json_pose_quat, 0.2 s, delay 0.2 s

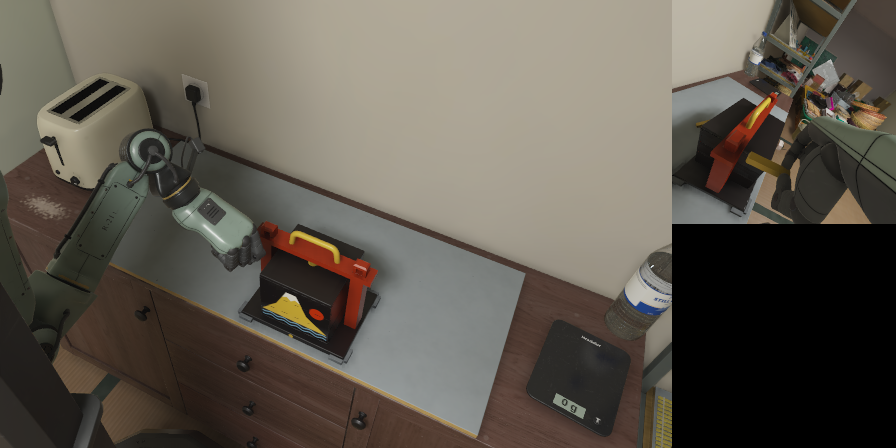R 273 -251 1012, 5 -9 -99, -49 -87 5, 1, tips 22 41 128, 24 68 131, 8 54 76, -14 51 67. Base. Camera -374 -378 1798, 69 -5 -72, 0 -100 7
{"arm": {"position": [0.273, -0.251, 1.012], "rotation": [0.037, 0.966, -0.252, 0.038], "gripper": 0.001, "thumb": [0.022, 0.041, 0.128], "index": [0.024, 0.068, 0.131], "middle": [0.008, 0.054, 0.076], "ring": [-0.014, 0.051, 0.067]}, "base": [0.000, 0.000, 0.000]}

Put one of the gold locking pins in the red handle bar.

{"arm": {"position": [0.273, -0.266, 1.001], "rotation": [0.040, 0.963, -0.264, 0.034], "gripper": 0.000, "thumb": [0.023, 0.047, 0.126], "index": [0.026, 0.061, 0.127], "middle": [0.008, 0.055, 0.076]}}
